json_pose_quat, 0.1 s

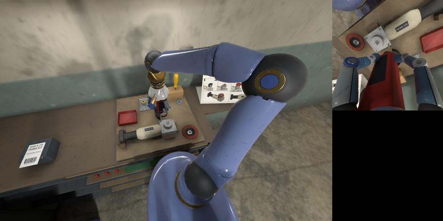R 411 61 213, 1 -3 -100, 87 49 -1, 38, tips 0 -28 145, 19 13 144, -26 16 146. Base. Head -14 52. Camera 11 132 695, 60 -15 -78, -25 -97 0
{"arm": {"position": [0.411, 0.061, 0.213], "rotation": [0.015, 0.504, 0.864, -0.012], "gripper": 0.038, "thumb": [0.000, -0.028, 0.145], "index": [0.019, 0.013, 0.144], "middle": [-0.026, 0.016, 0.146]}, "base": [0.000, 0.000, 0.000], "head": [-0.250, 0.901]}

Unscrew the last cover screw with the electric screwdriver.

{"arm": {"position": [0.412, 0.061, 0.204], "rotation": [0.013, 0.503, 0.864, -0.011], "gripper": 0.024, "thumb": [0.000, 0.003, 0.128], "index": [-0.014, -0.008, 0.118], "middle": [0.013, -0.009, 0.119]}, "head": [-0.252, 0.900]}
